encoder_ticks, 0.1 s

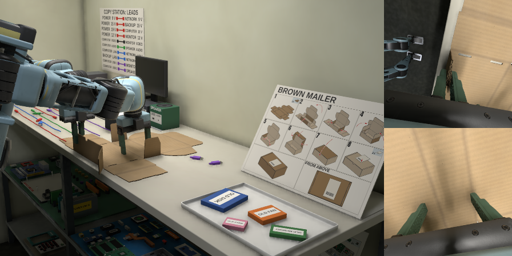R joints 90 -12 -79 42 -116 83 -36, 569 70 18, 7 0 -100, 100 -2 7, 90. L joints 94 45 -90 118 75 -86 -16, 402 180 50, 1 1 -100, 100 0 1, 9. Torso joints 466. Base. Camera -192 -1213 495, 60 76 -26, 79 -62 1
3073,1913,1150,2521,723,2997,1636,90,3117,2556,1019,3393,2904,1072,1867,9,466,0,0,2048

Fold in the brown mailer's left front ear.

3066,1917,1143,2528,711,2982,1649,90,3122,2547,1023,3376,2910,1069,1852,23,466,0,0,2048
